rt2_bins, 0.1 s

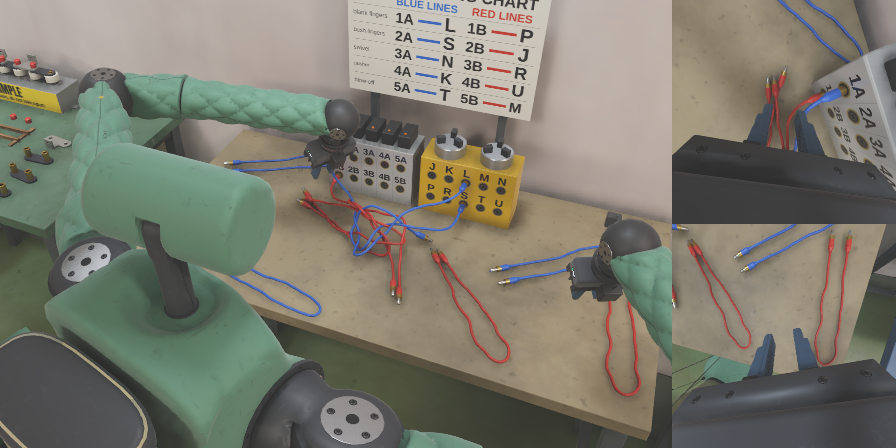R 677 -332 177, 32 27 -91, 65 -76 0, 27. L 742 346 126, 14 40 -91, 94 -34 0, 32. Base. Camera -256 -527 1076, 58 49 -65, 62 -78 -3

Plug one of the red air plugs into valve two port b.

0 128 128 128 128 128 128 193 126 128 122 120 122 136 208 128 128 128
